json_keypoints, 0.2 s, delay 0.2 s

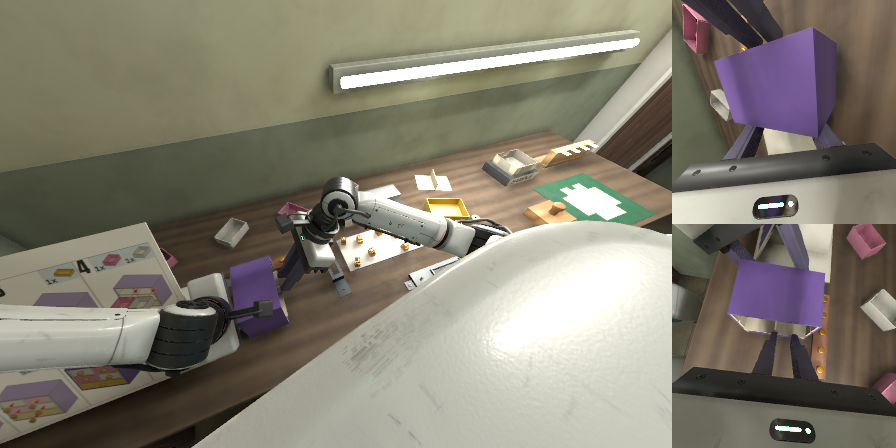R 408 -77 55, 11 51 -85, 98 -21 0, 24. L 428 41 43, 51 -10 -85, -83 18 -52, 70. Base. Camera 135 -42 552, 54 -36 -76, -55 -84 0
{"right": {"points": [395.0, -138.6, 156.8, 386.5, -72.5, 54.5, 430.1, -81.6, 54.7]}, "left": {"points": [366.4, 53.1, 145.8, 390.3, 48.8, 19.9, 465.5, 32.9, 67.0]}, "base": [0.0, 0.0, 0.000]}

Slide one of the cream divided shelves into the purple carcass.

{"right": {"points": [396.4, -129.4, 156.7, 388.1, -63.3, 54.5, 431.7, -72.5, 54.7]}, "left": {"points": [366.4, 52.8, 145.8, 390.6, 48.3, 20.1, 465.2, 32.5, 67.0]}, "base": [-0.1, 0.0, 0.000]}
